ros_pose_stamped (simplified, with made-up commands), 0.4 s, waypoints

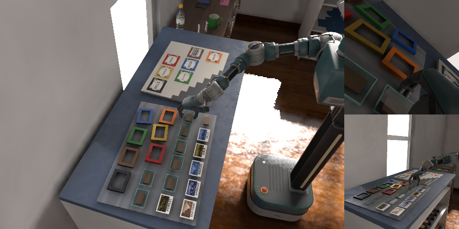R 674 123 25, 3 -1 -100, 100 -4 3, 49, tips 15 14 124, 23 78 125, 7 78 125, -10 40 60, -21 40 54. Base. Camera 574 1099 1144, 12 -65 -75, -98 -20 1
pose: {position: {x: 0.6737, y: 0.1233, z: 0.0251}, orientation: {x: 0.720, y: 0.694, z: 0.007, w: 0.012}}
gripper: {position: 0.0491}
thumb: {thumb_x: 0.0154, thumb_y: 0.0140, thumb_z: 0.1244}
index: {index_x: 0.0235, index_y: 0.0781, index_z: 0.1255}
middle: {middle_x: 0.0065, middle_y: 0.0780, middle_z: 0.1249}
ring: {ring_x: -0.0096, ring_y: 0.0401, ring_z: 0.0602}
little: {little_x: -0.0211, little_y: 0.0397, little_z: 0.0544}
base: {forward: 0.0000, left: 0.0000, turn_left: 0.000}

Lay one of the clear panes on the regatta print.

pose: {position: {x: 0.6752, y: 0.1069, z: 0.0577}, orientation: {x: 0.720, y: 0.694, z: 0.007, w: 0.012}}
gripper: {position: 0.0343}
thumb: {thumb_x: 0.0163, thumb_y: 0.0291, thumb_z: 0.1225}
index: {index_x: 0.0228, index_y: 0.0698, index_z: 0.1246}
middle: {middle_x: 0.0063, middle_y: 0.0697, middle_z: 0.1232}
ring: {ring_x: -0.0096, ring_y: 0.0411, ring_z: 0.0572}
little: {little_x: -0.0211, little_y: 0.0406, little_z: 0.0524}
